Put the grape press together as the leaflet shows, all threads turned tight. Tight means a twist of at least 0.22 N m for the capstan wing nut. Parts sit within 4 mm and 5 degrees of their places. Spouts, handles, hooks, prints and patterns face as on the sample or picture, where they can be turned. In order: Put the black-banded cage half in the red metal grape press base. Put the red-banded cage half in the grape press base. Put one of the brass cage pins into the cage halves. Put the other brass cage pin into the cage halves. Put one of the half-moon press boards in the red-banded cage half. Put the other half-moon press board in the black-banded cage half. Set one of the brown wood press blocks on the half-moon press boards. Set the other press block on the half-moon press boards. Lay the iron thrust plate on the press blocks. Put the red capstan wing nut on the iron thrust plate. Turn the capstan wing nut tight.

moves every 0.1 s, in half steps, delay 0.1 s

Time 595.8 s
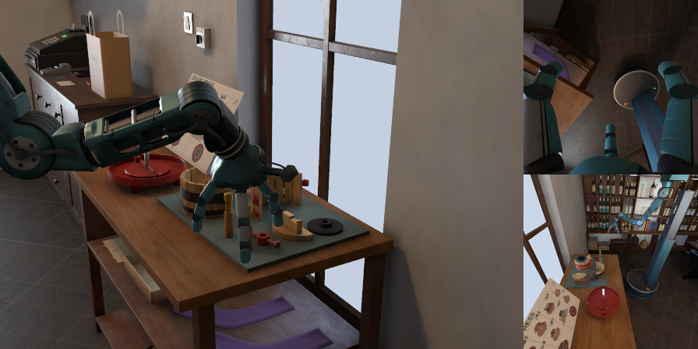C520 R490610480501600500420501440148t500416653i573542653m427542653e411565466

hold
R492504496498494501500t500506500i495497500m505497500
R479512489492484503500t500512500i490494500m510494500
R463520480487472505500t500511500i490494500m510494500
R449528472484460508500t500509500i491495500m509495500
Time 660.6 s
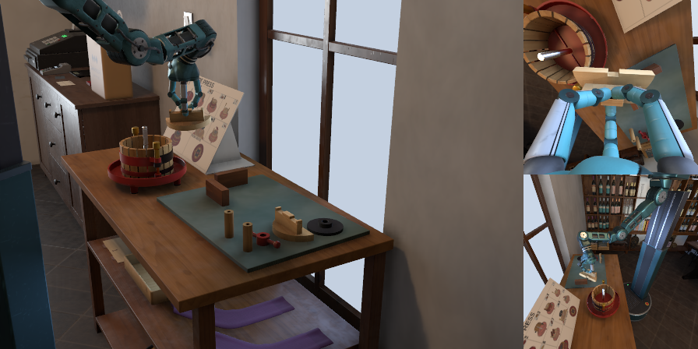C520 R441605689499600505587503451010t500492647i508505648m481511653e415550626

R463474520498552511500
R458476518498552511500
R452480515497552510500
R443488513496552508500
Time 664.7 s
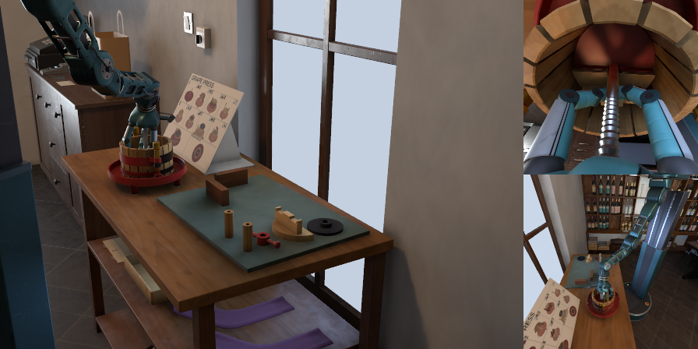C520 R403643696482598495503495400009t500492647i508505648m481511653e392563623

Rt500488505i509505503m504498498
Rt500485506i513507505m499501500
Rt500486505i514508505
Rt500492502
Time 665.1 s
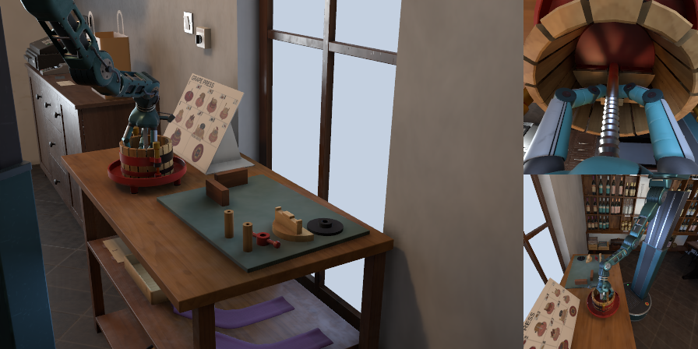C520 R403643696481598495503495400021t500482651i514508650m480511652e392563623

Rt500498500i503502501
Ri500500499
Ri499499499
Rt500501500i499499500m501500499
Rt500499500i501500500m499500499
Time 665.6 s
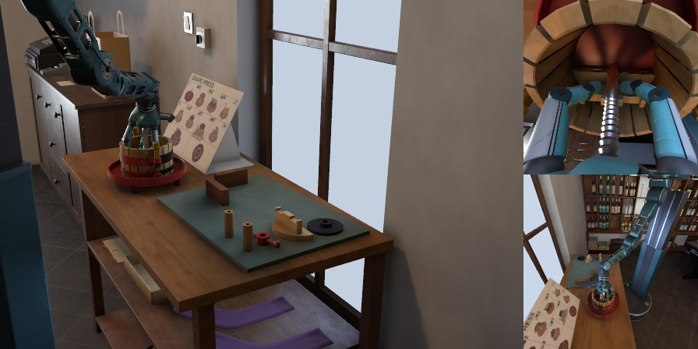C520 R403643696482598495503495400033t500475653i521512652m478512653e392563623

hold
R500488500
R500466500
R499442498
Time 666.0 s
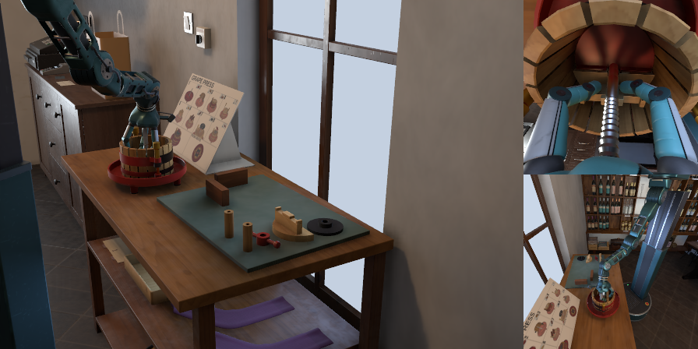C520 R403641696481598495503495400034t500474653i522513652m477513652e392564622

R499422498
R508414505500492500500
R526410518497476497500
R541416525498458494500t500494499i505503500m495503500
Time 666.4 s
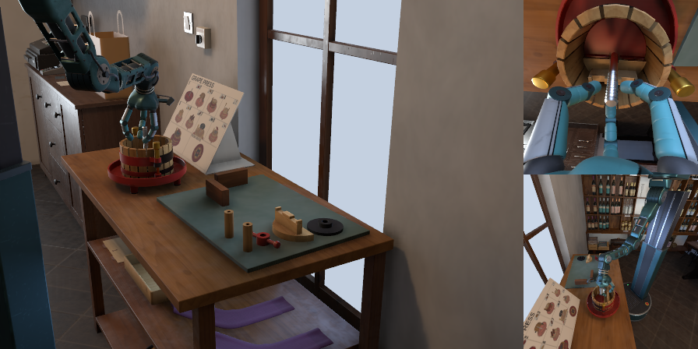C520 R404627696482598495505496400034t500474653i522513652m478513652e391565620

R550430526504442494500t500492499i507504500m494504500
R549448523509434495500t500494500
R539464513511430494500
R531480503514430493500
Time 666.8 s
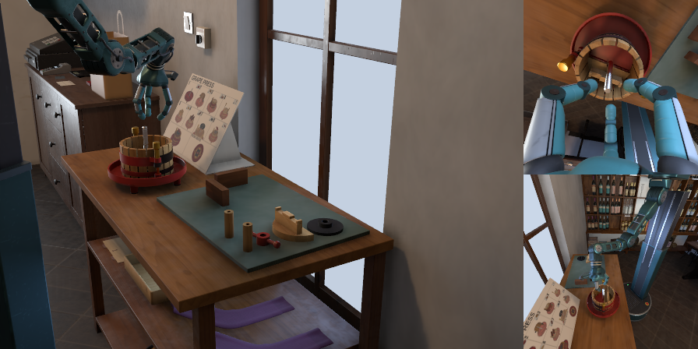C520 R414612701490599492543497410047t500468652i527516652m473516652e399556630

R525492499516432492500
R521502499514432491500
R518506498513430489500
R517510494513430489500
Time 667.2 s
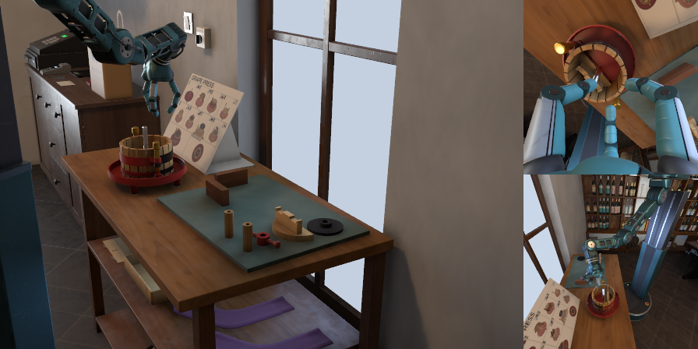C520 R420609702499600501586501449049t500467652i529517652m472516652e405549635

R516512492510432488500
R514512491508432486500
R514512491507430485500
R512514491505430483500
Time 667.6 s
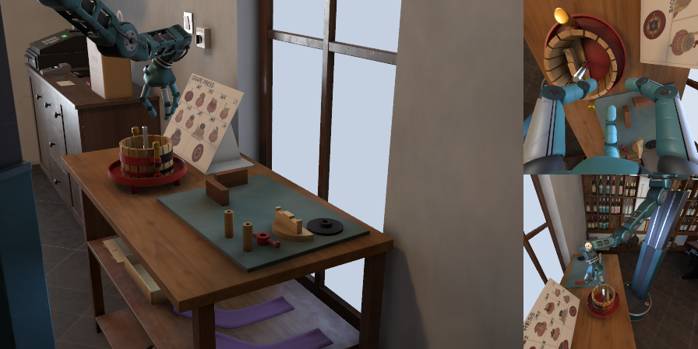C520 R424612700505599509600495492049t500467652i529517652m471516652e407546636

R510514492503430484500
R510514492503430484500
R512514491500432483500
R512512491498432482500
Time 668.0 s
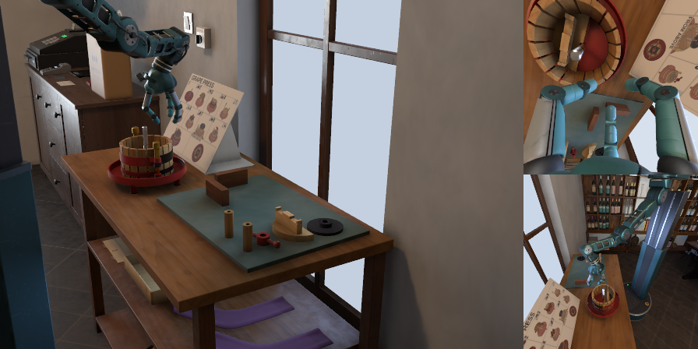C520 R426615699510598516589483543049t500467652i529517652m471516652e406544639

R510512492495432481500
R510512492493432481500
R508510493491432482500
R511508494491432482500
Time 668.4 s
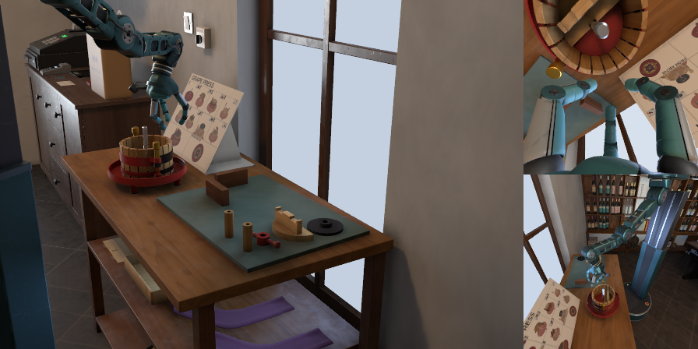C520 R429618697515597520547475585049t500467652i529517652m471516652e402543641

R511508494489432483500
R511506494486432484500
R511506494484432485500
R511504494484432485500
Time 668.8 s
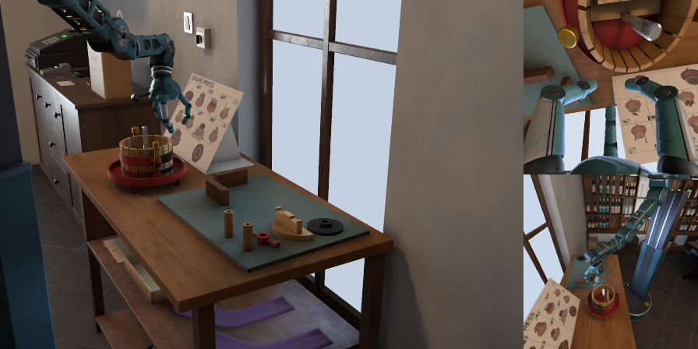C520 R431619695516597520502479598049t500467652i529517652m471516652e399544641

R511502494482432485500
R512500498481432488500
R512498498479434491500
R512496498478434491500
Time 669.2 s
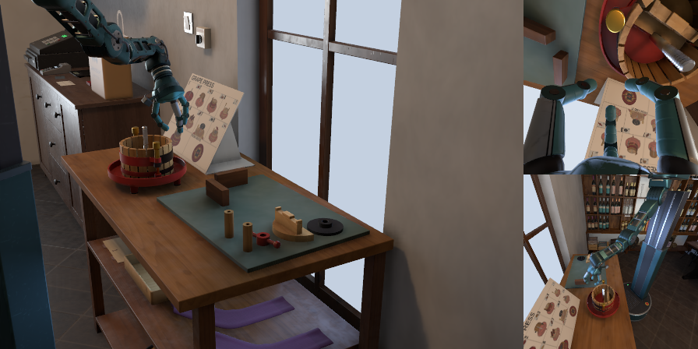C520 R434620694516598515446496584049t500467652i529517652m471516652e395548639

R512496498476434494500
R512496498477434496500
R513494500478434498500
R514492497474434499500
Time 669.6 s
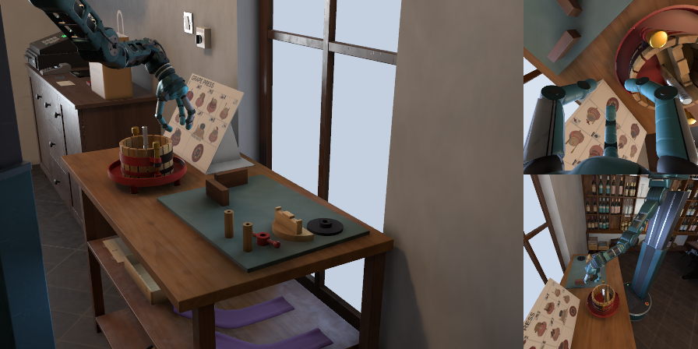C520 R437619694515599507416510553049t500467652i529517652m471516652e394551637

R515490499475434501500
R513492500476436505500
R511494500479442506500
R511494500482454504500
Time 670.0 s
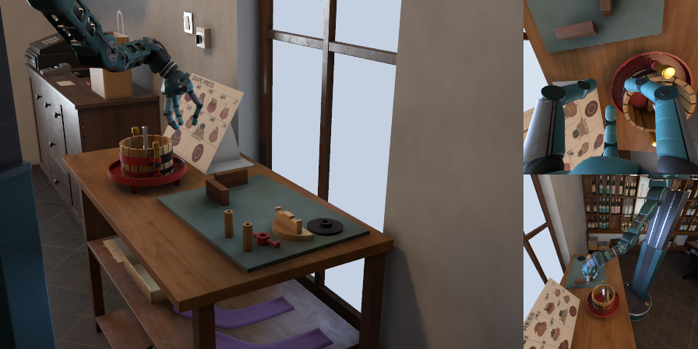C520 R440617693514599495401514504049t500467652i529517652m471516652e394554635

R506496500488470502500
R504496499494484502500
hold
R500500500500498500500
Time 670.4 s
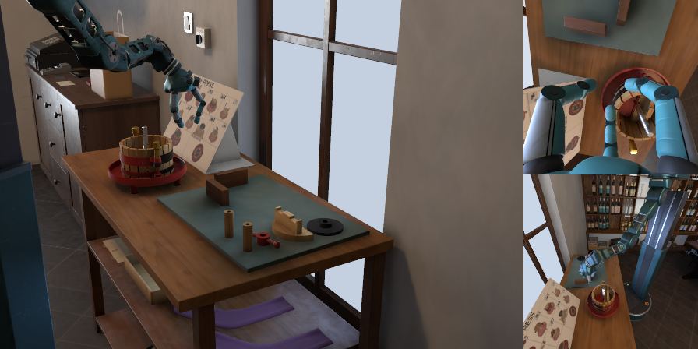C520 R441616693513598489403510477049t500467652i529517652m471516652e395554634

hold
hold
hold
B496500496
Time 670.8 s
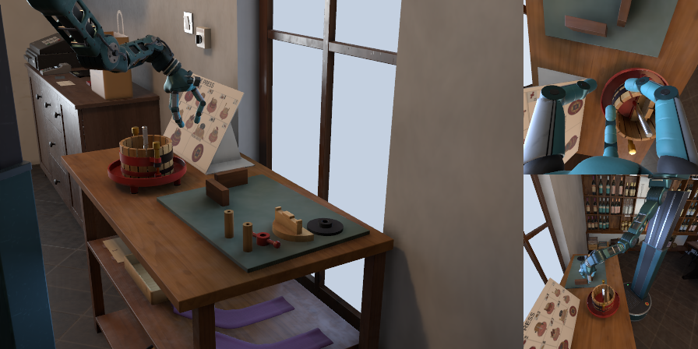C520 R441616693513598489403510477049t500467652i529517652m471516652e395554634

B486500484
B472501464
R499496492 B460503441
B450504428
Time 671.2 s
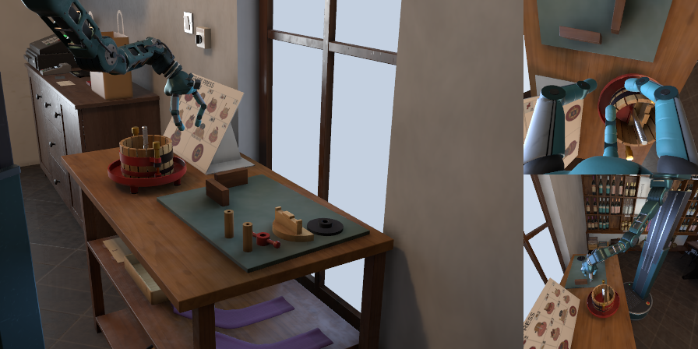C520 R446617679512598487402510484049t500467652i529517652m471516652e395554622

R500494487 B445505425
B444505425
R499500503 B449505431
B457504443
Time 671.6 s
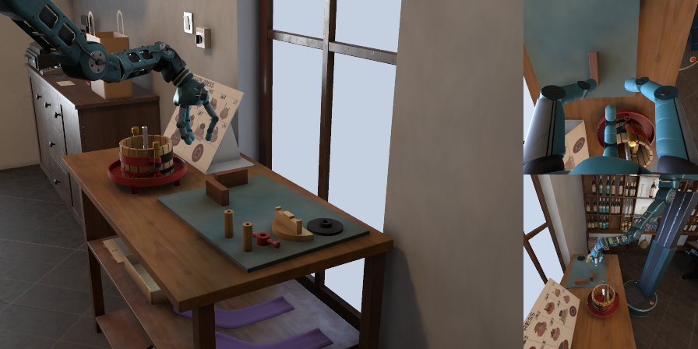C520 R455616638510599486401510504049t500467652i529517652m471516652e394555595

R501502508 B469504459
R501504508 B482503477
B498502490
R503506508 B513502487
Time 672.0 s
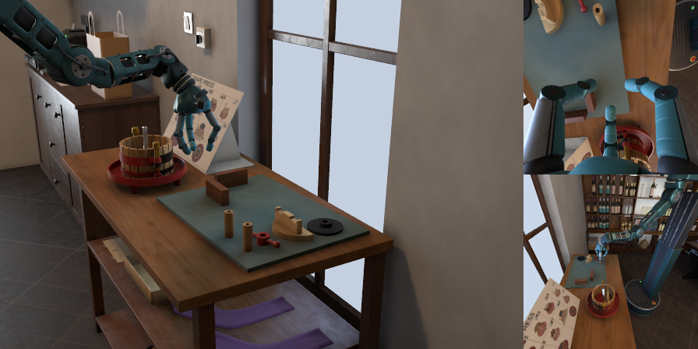C520 R457615623509599485401511513049t500467652i529517652m471516652e392554585

R505506507 B526502470
R508506505 B537501451
R509504501499502503500 B546500436
R508502497 B551499428
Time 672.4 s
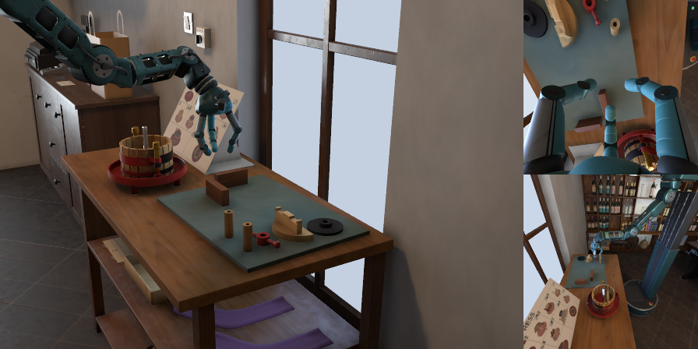C520 R479616619507598484404511525049t500467652i529517652m471516652e411554588

R505502496 B552498426
B548498430
B542499439
B532499452
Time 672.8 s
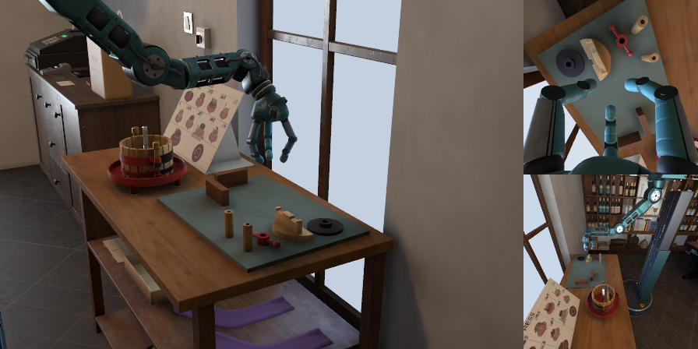C520 R512617603502598483410510542049t500467652i529517652m471516652e438554585

B520500467
B507500484
R492494501
hold
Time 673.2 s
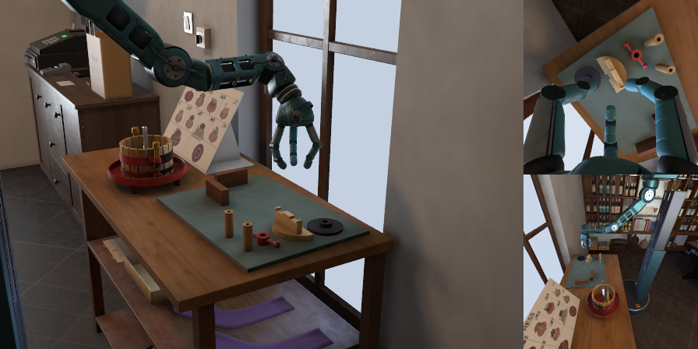C520 R520617596501598483413509548049t500467652i529517652m471516652e446554583

hold
R503502503500498500500
R505504502
hold
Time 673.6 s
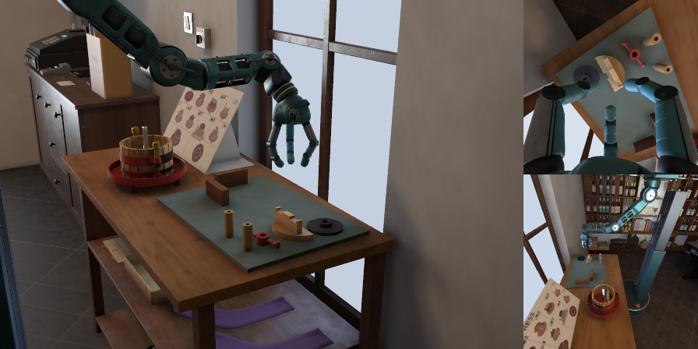C520 R519616597502598483412510547049t500467652i529517652m471516652e445554583

hold
hold
R498500501
R500510500e500510500
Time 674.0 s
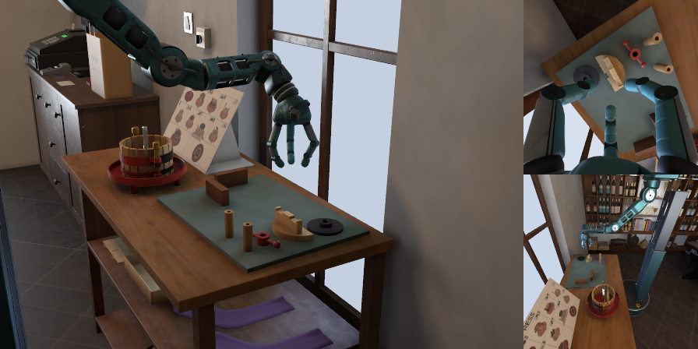C520 R519616597502599483412510547049t500467652i529517652m471516652e445554583

R503526501e500526500
R502540499e500540500
R500548500e500542500
R500550500e500540500
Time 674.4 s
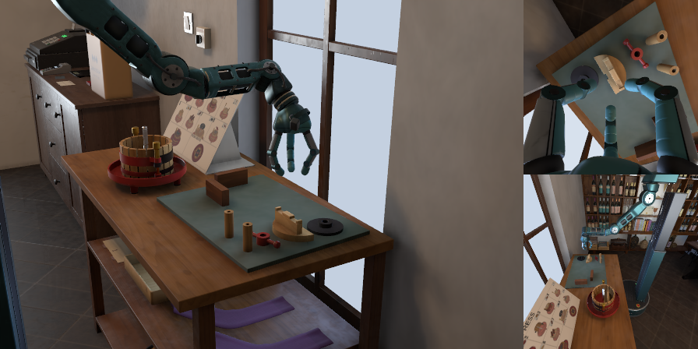C520 R519623597502599483412510547049t500467652i529517652m471516652e445559583

R500546500e500540500
R500542500e500542500
R500542500e500542500
R500540500e500542500
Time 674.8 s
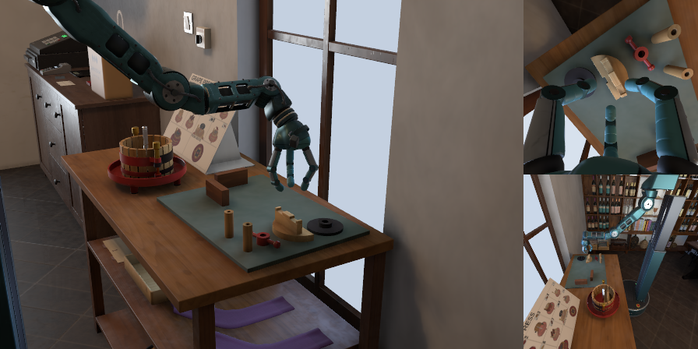C520 R519633597502599483412510547049t500467652i529517652m471516652e445568583

R500540500e500542500
R500540500e500542500
R500534500e499544498
R500520500e497536499
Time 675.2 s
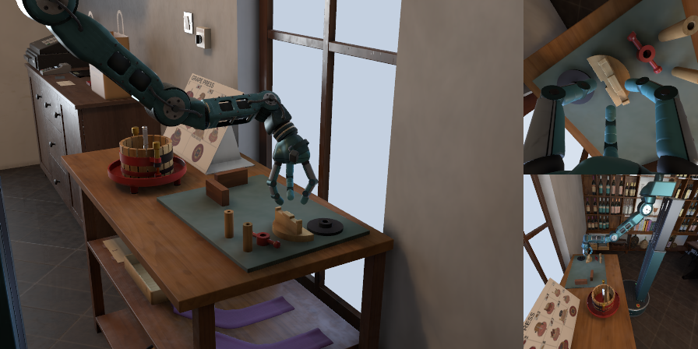C520 R519643597502599483412510547049t500467652i529517652m471516652e445579583

hold
hold
hold
hold
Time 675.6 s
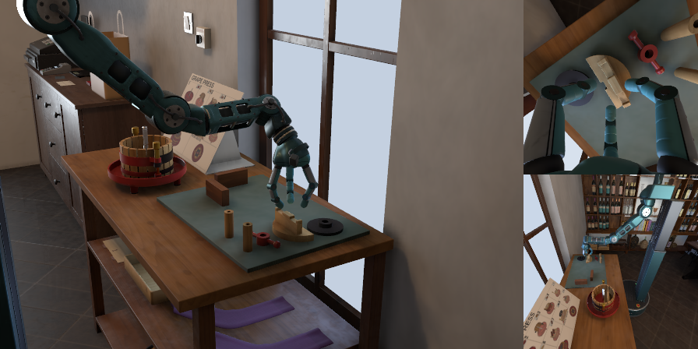C520 R519643597502599483412510547049t500467652i529517652m471516652e445582583

R500502500
R500508500
R496522500
R495534498t500501500i499500500m501500500
R496538495t500508498i491495497m509495497
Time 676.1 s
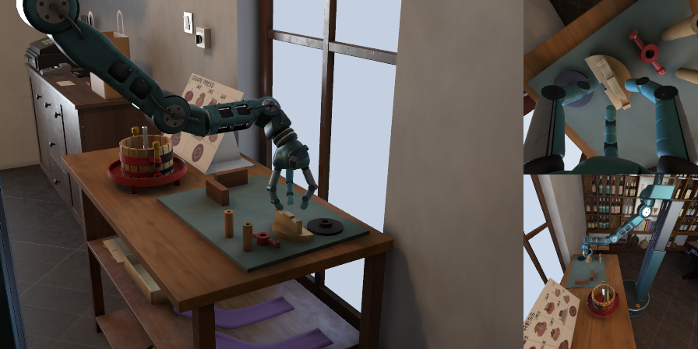C520 R518647597502599483412510547049t500467652i529517652m471516652e445582583

R499532496t500504500i497498500m503498500
Rt500507501i494497501m506497501
R500504500t500510501i493496502m507496502
Rt500510500i491495501m509495501
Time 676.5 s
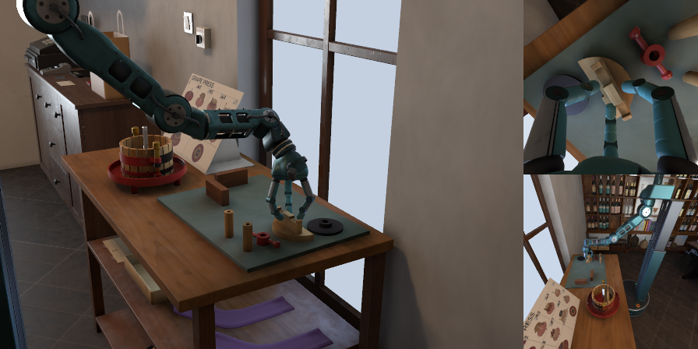C520 R518652596502598483412510547038t500473652i524514652m476514652e445581583

Rt500506498i493496497m507496497
Rt500513494i483490491m517490491
Rt500515492i480488488m518489489
Rt500514494
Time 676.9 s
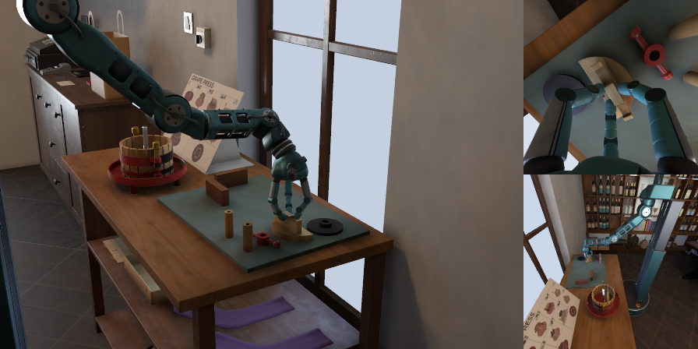C520 R518652596502599483412510547019t500483651i517510652m486508650e445581583

R500490500i479488488m513492492
R501470502502502499500
R495458510504512499500i478487487m512493492
R486464526509528497500m511493493
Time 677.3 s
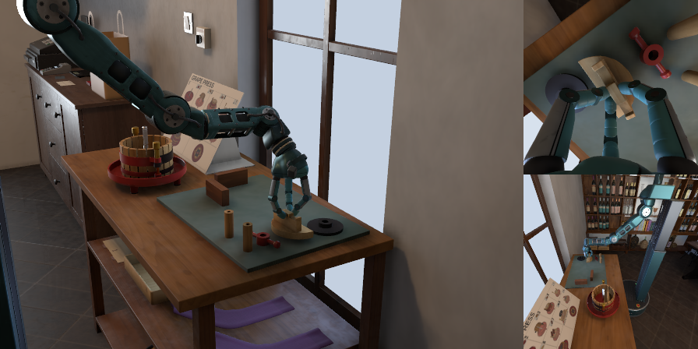C520 R518648597502599484413510549011t500490649i519511653m491505649e445582583

R480476544515542494500t500508496i477486487m512493492
R478488551517548494500t500509495i475486485m514492491
R478494551518548496500t500508495i476486486m513493491
R477496549519550499500t500507496i477487487m511493493
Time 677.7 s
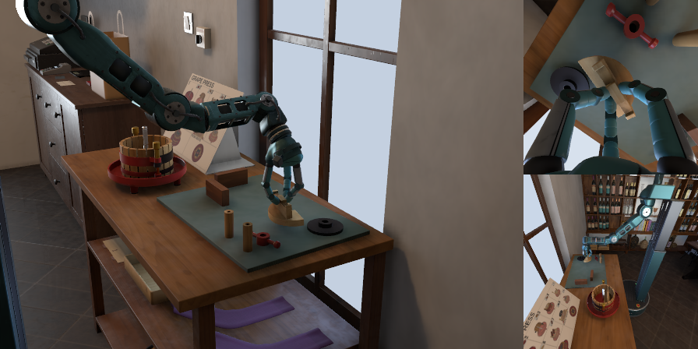C520 R515644605503600493429507570011t500491649i519511653m491505648e445580587

R478494551521550499500t500506496m510494493
R476494551522548501500t500505497i478487488
R474492552520548503500
R476492551521550505500t500506497i477487487
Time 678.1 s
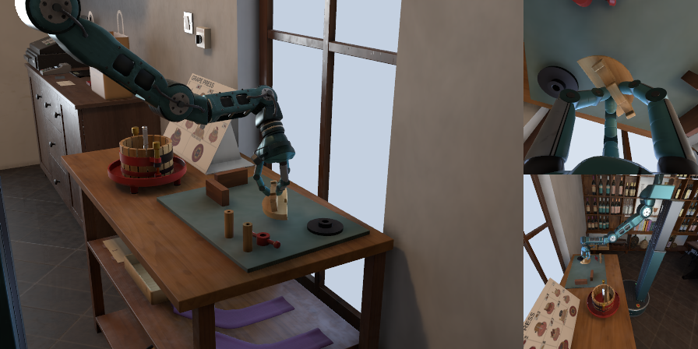C520 R509643616504600507460495591011t500491648i519511653m492505648e446576591

R476492551519550506500
R474490552520548508500
R473488555521548509500
R473488555521548511500
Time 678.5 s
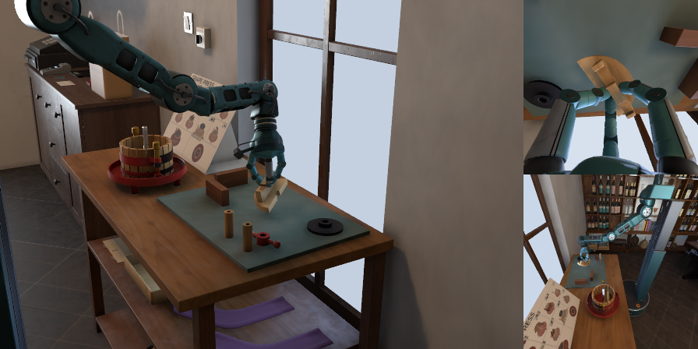C520 R504641628505598520496480598011t500491648i519511653m492505648e448571595

R474486556519548512500i478487488m510494494
R470484558517548513500
R467482561518548515500
R465480562516548515500t500505497i479488488m509495494
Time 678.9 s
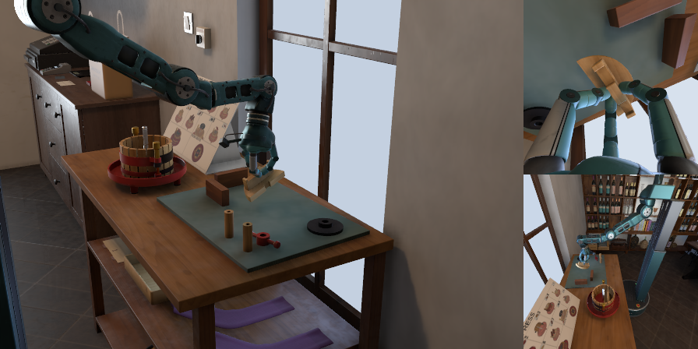C520 R497638643506594533538467586010t500491648i519511653m492505648e448568599

R465478562514548516500t500504498i480488489m508495495
R462476565513548519500
R457472569511548519500m507496495
R453470570509548520500t500504498i481489490
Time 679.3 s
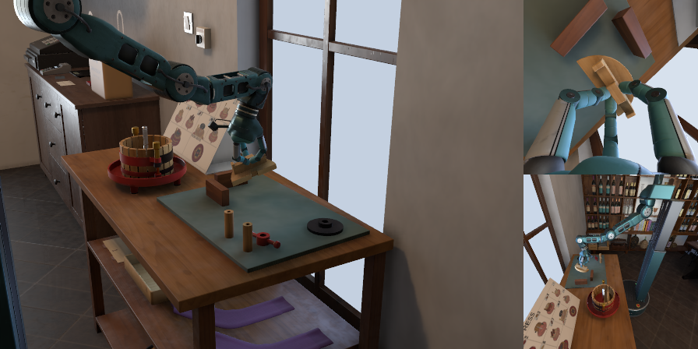C520 R489633657508591540570467563011t500491649i520511653m492505649e447566603

R450468572506548521500t500503498
R444464574501548521500m507496496
R435464573499548522500t500504498
R428462571498548522500t500505497i479488488m509495494
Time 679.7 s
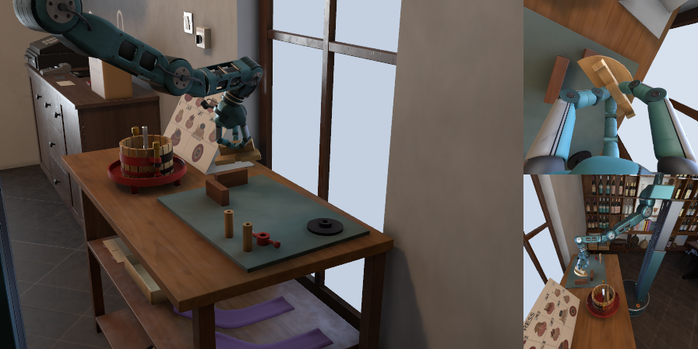C520 R478627671509592539590476536011t500491648i519511653m492505648e444564607

R425462568495546521500
R421464563492544520500
R414468557492542520500t500506497i478487488m510494494
R409470553492540518500i477487487m510494493
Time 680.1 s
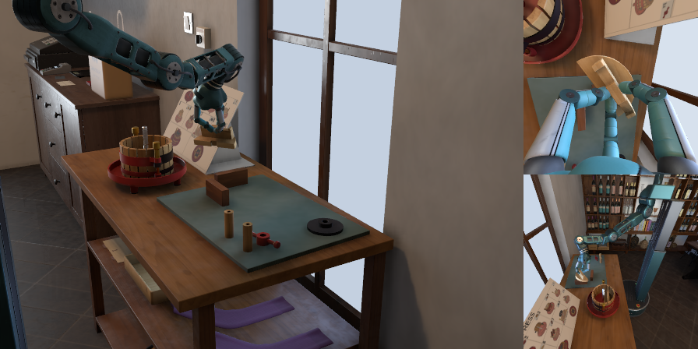C520 R462619686507594532600492503011t500491648i519511653m492505648e437563614

R405474548491536516500
R403476542491534516500
R401478538491534516500i478487488
R398480535490534514500t500505497m509495494
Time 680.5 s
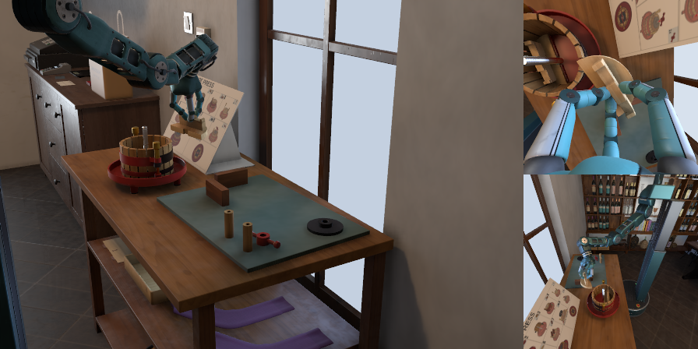C520 R441613696503597524597503476010t500491648i519511653m492505648e427564620

R402488530491530512500
R414506521495524508500
R433520510496516508500
R464524500498508505500
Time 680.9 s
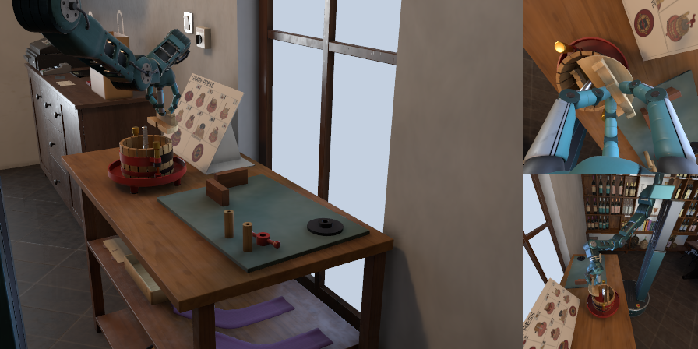C520 R418612703499599517588509453011t500491648i519511653m492505648e414567623

R488520496
R497512497
R499504498502500499500
hold
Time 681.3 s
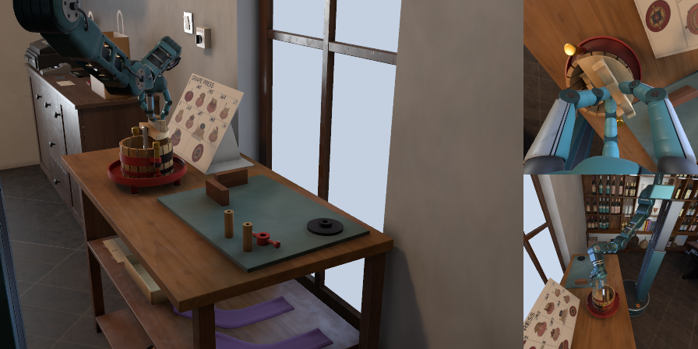C520 R415616703498599516587510451011t500491648i519511653m492505648e413569622

hold
R500498500
hold
R502500499499500498500
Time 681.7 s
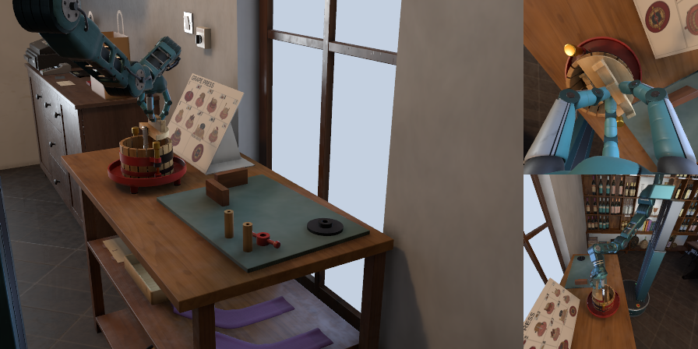C520 R415616703498599517587510451011t500491648i519511653m492505648e413569621

R502502499496504495500
R499506496495506491500
R492514495497506491500
R488524491498504494500
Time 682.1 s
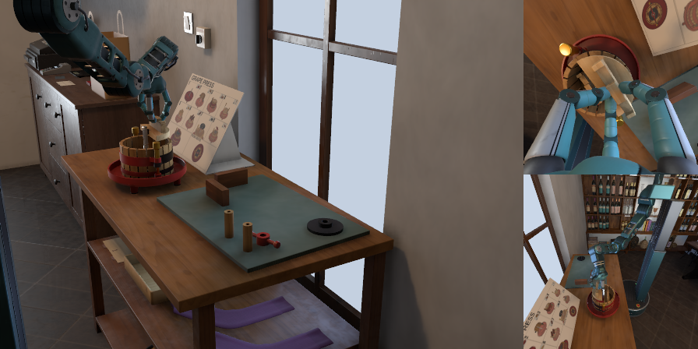C520 R415617702504599514585504448011t500491648i519511653m492505648e411570621

R491532493
R497540497
R500554500
R500562500499500498500
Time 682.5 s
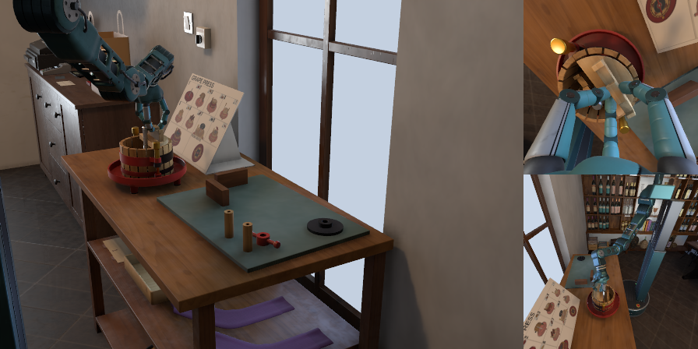C520 R413627701504599513585503447011t500491648i519511653m492505648e410572620

R497560499502500495500
R497552497505500492500
R497544497505500492500
R497536497504500494500
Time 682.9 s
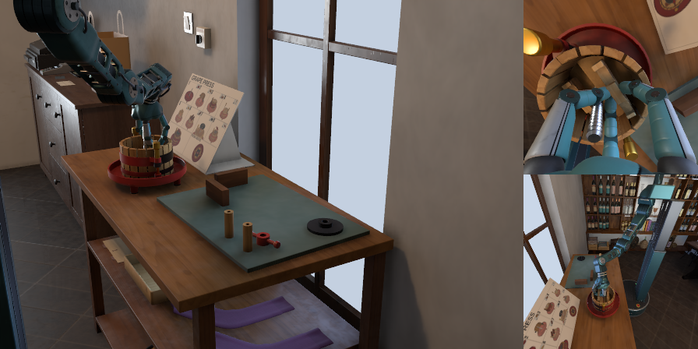C520 R413638701509598515585501447011t500491648i519511653m492505648e408574619

R497526499
R500516500
R501506502
hold
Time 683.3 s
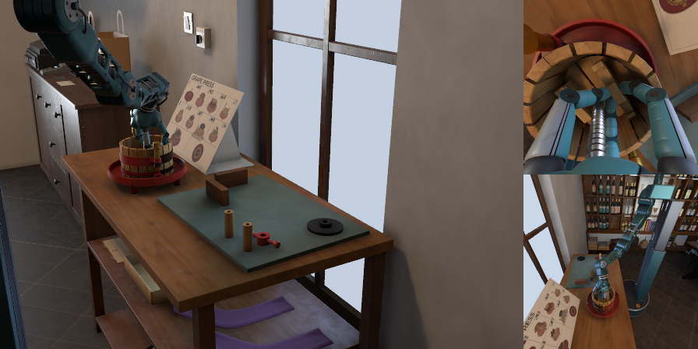C520 R413643701510598516585500447011t500491648i519511653m492505648e407575619

hold
R500500500
Rt500502499i482490491m506497496
Rt500494502i491495496m497502501
Rt500487504i499499499m490506504
Rt500487504i500500499m488507504
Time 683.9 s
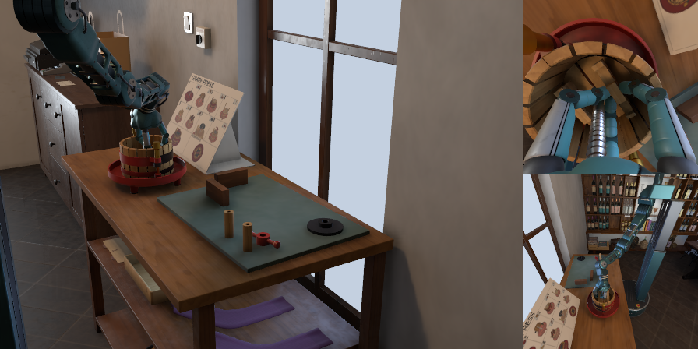C520 R413643701510598517585500447012t500490649i520511653m491505648e407575619

Rt500489503m489506504
Rt500496501i501501500m495503502
Rt500499500m499501500
R499498498t500500499i502501500m499500500
